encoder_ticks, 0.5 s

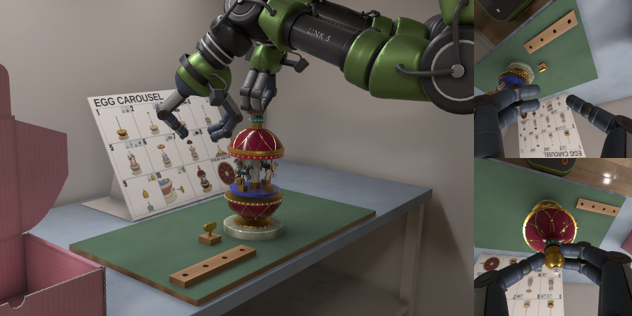R joints -37 18 90 -38 -110 -80, 518 30 258, 11 12 -99, -29 95 8, 18, tips 0 -18 129, 12 17 130, -12 18 130. L joints 0 -11 119 -24 -70 -117, 487 233 241, 28 -20 -94, 58 82 0, 35, tips 0 27 129, 12 -26 131, -12 -25 130. Torso joints 818. Base. Camera -168 923 422, 62 -75 -22, -77 -64 3
1631,2248,3078,1612,799,1137,18,0,-18,129,12,17,130,-12,18,130,2043,1920,3400,1779,1250,719,35,0,27,129,12,-26,131,-12,-25,130,818,0,0,2048

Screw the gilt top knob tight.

1641,2215,3126,1643,932,928,24,0,-22,129,12,20,130,-12,21,131,2042,1919,3400,1779,1250,719,35,0,27,129,12,-25,131,-12,-25,131,818,0,0,2048
